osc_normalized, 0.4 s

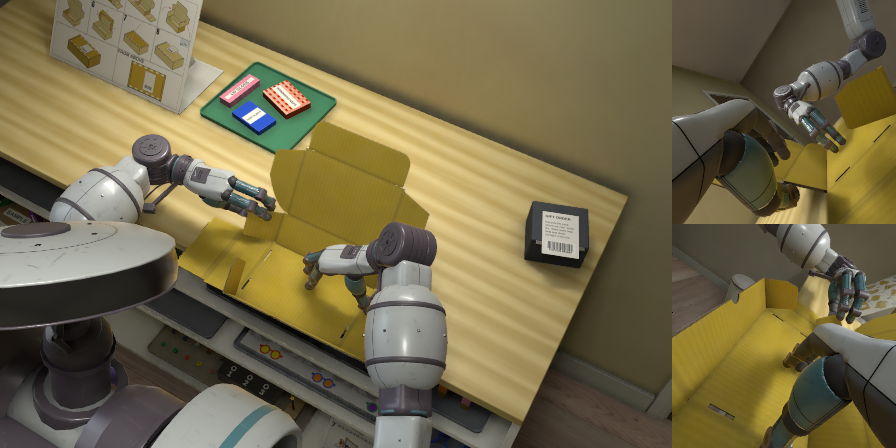R 631 -18 840, 1 4 -100, -1 100 3, 115, tips 22 -12 152, 29 121 156, 5 126 154. L 689 209 897, 31 -73 -61, 15 67 -73, 37, tips 21 -28 153, 30 -86 154, 6 -86 154. Base. Camera -182 -436 2206, 55 29 -78, 50 -87 3

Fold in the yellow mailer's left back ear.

[0.000, 0.000, 0.000, 0.000, 0.000, 0.000, -0.70, 0.005, -0.026, -0.005, -0.001, 0.008, -0.001, 0.005, 0.006, 0.000, -0.147, -0.256, 0.060, 0.029, 0.404, 0.077, 0.40, -0.003, -0.007, 0.002, 0.000, 0.000, 0.000, 0.000, 0.000, 0.000, 0.000, 0.000, 0.000]
